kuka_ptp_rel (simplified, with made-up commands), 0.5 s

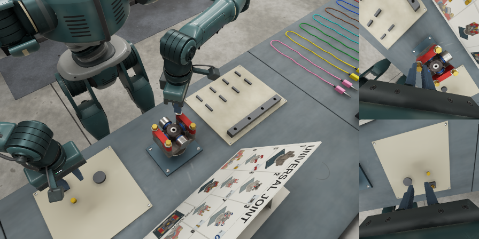R joints 105 62 -110 110 94 -81 47, 429 -291 117, 1 0 -100, 0 -100 0, 27. L joints 94 22 -87 96 -87 95 111, 444 46 172, 1 2 -100, 60 -80 -1, 14. Torso joints 427. Base. Camera 761 -211 716, -43 35 -83, 62 78 1

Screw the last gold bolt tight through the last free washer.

L: PTP_REL {A1 -1.15, A2 0.13, A3 -0.77, A4 0.31, A5 -1.18, A6 -1.08, A7 0.08}
L: GRIP(9.1)
